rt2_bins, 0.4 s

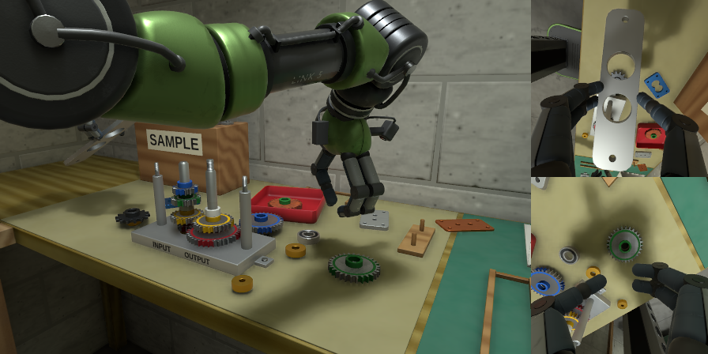R 476 -295 94, -1 0 -100, -57 -82 1, 31, tips 0 -25 129, 12 24 130, -12 23 131. L 432 175 190, -2 -4 -100, 98 17 -3, 47, tips 0 32 145, 12 -30 146, -12 -35 146. Base. Camera -14 -484 286, 81 53 -26, 54 -84 -2

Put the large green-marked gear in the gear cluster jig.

0 132 117 107 128 129 130 185 128 128 128 128 128 128 128 128 128 128 128 128 128 128 128 191 128 128 128 128 128 128 128 128 128 128 128 128
